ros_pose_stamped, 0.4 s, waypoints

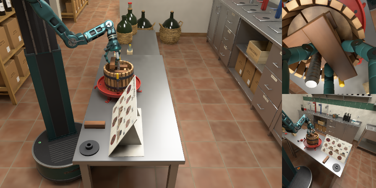R 147 432 251, 0 -2 -100, -100 -8 0, 42, tips 0 -27 151, 29 17 152, -24 14 151. Base. Camera 1530 -63 982, -73 38 -57, 44 90 2
pose: {position: {x: 0.1469, y: 0.4316, z: 0.2506}, orientation: {x: 0.735, y: -0.678, z: 0.005, w: 0.007}}
gripper: {position: 0.0421}
thumb: {thumb_x: 0.0000, thumb_y: -0.0275, thumb_z: 0.1510}
index: {index_x: 0.0288, index_y: 0.0166, index_z: 0.1524}
middle: {middle_x: -0.0237, middle_y: 0.0137, middle_z: 0.1509}
base: {forward: 0.0000, left: 0.0000, turn_left: 0.000}

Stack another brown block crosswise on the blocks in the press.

pose: {position: {x: 0.1484, y: 0.4349, z: 0.2266}, orientation: {x: 0.735, y: -0.678, z: 0.003, w: 0.005}}
gripper: {position: 0.0271}
thumb: {thumb_x: 0.0000, thumb_y: -0.0231, thumb_z: 0.1501}
index: {index_x: 0.0161, index_y: 0.0092, index_z: 0.1480}
middle: {middle_x: -0.0182, middle_y: 0.0111, middle_z: 0.1490}
